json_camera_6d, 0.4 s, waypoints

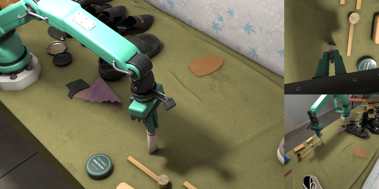R 30 90 1223, 17 73 66, -48 65 -59, 13. Camera 1065, -9 -69 -72
{"arm": {"position": [0.030, 0.090, 1.223], "rotation": [0.861, 0.215, -0.461, -0.478, 0.651, -0.590], "gripper": 0.013}}

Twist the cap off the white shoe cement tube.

{"arm": {"position": [0.031, 0.101, 1.232], "rotation": [0.874, 0.286, -0.393, -0.476, 0.661, -0.579], "gripper": 0.000}}
